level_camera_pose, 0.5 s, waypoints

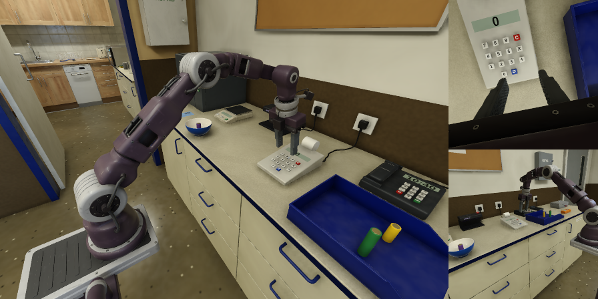R 223 354 589, 20 97 13, 56 0 -83, 54. Camera 509, 0 53 85, 100 0 0
R556588397520597513556500417054

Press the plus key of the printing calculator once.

R549582393519597513556500417110
